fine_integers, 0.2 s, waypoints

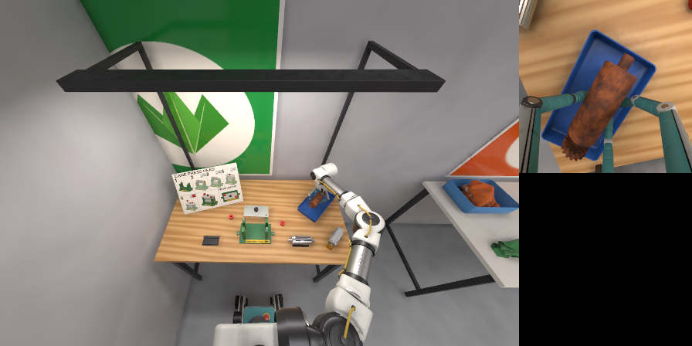R 697 -402 93, -1 1 -100, 72 70 0, 37, tips 0 -35 199, 14 14 197, -14 14 197. Base. Camera 65 -14 1110, 65 -1 -76, -2 -100 -1
69673,-40248,9313,-12156,-28840,-92,3708,0,-3538,19895,1390,1400,19692,-1377,1409,19716,0,0,0

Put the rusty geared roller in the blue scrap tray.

70110,-41085,8287,-11870,-29100,-43,2197,0,-2135,19606,734,429,19354,-703,433,19367,-11,1,0
